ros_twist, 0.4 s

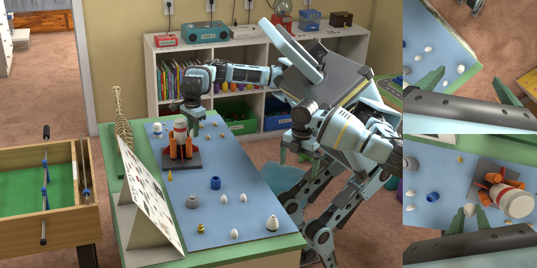R 598 -165 185, -1 0 -100, 23 -97 0, 25. L 421 301 239, 0 0 -100, -40 92 0, 110. Base. Camera 1272 1357 1096, -37 -79 -48, -91 42 0

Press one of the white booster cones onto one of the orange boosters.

right_twist: {linear: {x: 0.118, y: -0.127, z: 0.043}, angular: {x: -0.02, y: 0.00, z: 0.00}}
right_gripper: {position: 0.000}
left_twist: {linear: {x: 0.000, y: 0.000, z: 0.000}, angular: {x: 0.00, y: 0.00, z: 0.00}}
left_gripper: {position: 0.110}
cmd_vel: {linear: {x: 0.000, y: 0.000}, angular: {z: 0.000}}
